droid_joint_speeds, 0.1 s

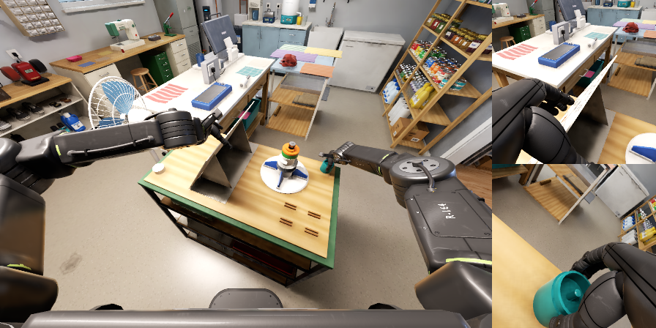R joints 77 36 -122 43 -104 26 -123, 668 -410 50, 0 0 -100, 92 -40 0, 46, tips 13 9 105, 20 68 105, 5 68 105, -8 34 50, -18 33 45. L joints 87 47 -86 123 42 -69 121, 543 68 332, 26 -57 -78, -91 -41 -1, 81, tips 13 11 103, 18 -88 105, 3 -89 105, -10 -90 102, -24 -88 85. Torso joints 850. Base. Head 0 49. Camera 133 -1 668, 66 0 -75, 0 -100 0

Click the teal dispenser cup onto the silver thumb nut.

[0.27, 0.21, -0.08, 0.47, -0.20, 0.11, 0.16, 0.61, 0.000, 0.000, 0.000, 0.000, 0.000, 0.000, 0.000, 0.000, 0.000, 0.000, 0.000, 0.000, 0.000, 0.000, 0.000, 0.00, 0.00, 0.00, 0.01, 0.00, 0.00, 0.00, 0.00, 0.000, 0.000, 0.000, 0.000, 0.000, 0.000, 0.000, 0.000, 0.000, 0.000, 0.000, 0.000, 0.000, 0.000, 0.000, 0.001, 0.000, 0.000, 0.00, 0.00, 0.00]
